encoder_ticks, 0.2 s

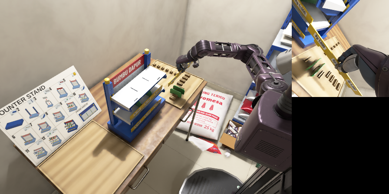R joints 76 70 -67 113 62 -77 34, 500 -302 190, -2 -17 -99, 99 10 -4, 0, tips 13 32 104, 18 45 106, 3 42 105, -11 40 102, -23 40 92. Torso joints 576. Base. Camera 216 550 873, 36 -60 -72, -85 -52 0
2909,2845,1283,3338,2751,1172,2435,0,13,32,104,18,45,106,3,42,105,-11,40,102,-23,40,92,576,0,0,2048

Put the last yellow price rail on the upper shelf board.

3073,2794,1161,3390,2798,1103,2529,0,14,43,101,17,38,103,3,40,104,-10,38,102,-23,40,92,576,0,0,2048
